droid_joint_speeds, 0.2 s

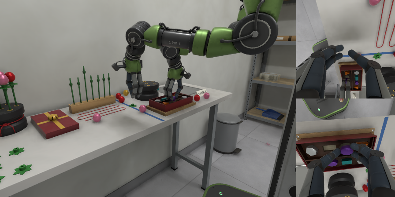R joints -42 11 75 -21 -114 -36, 408 27 66, 5 8 -100, 26 96 9, 24, tips 0 -21 145, 12 20 147, -12 20 146. L joints 7 -4 101 23 -67 141, 492 236 122, -4 2 -100, 88 -48 -4, 11, tips 0 15 145, 12 -13 146, -12 -14 147. Torso joints 777. Base. Camera 63 819 334, 50 -81 -31, -85 -52 -1

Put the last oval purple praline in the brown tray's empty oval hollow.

[0.01, -0.02, 0.00, 0.00, 0.09, -0.08, 0.93, 0.000, 0.000, 0.000, 0.000, 0.000, 0.000, 0.000, 0.000, 0.000, 0.00, 0.00, 0.01, 0.00, 0.00, 0.00, 0.91, 0.000, 0.000, 0.000, 0.000, 0.000, 0.000, 0.000, 0.000, 0.000, 0.000, 0.000, 0.000, 0.00]
